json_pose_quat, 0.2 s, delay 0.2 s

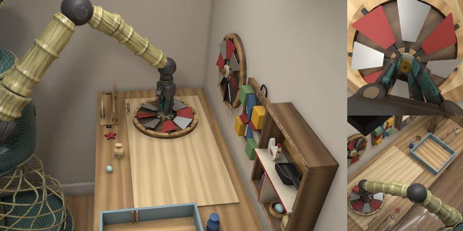R 797 -73 71, 0 0 -100, -44 90 0, 27. Camera 303 -1478 1065, 29 77 -57, 94 -33 4
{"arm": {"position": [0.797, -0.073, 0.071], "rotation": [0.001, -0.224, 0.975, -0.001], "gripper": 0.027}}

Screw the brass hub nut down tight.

{"arm": {"position": [0.797, -0.073, 0.070], "gripper": 0.059}}
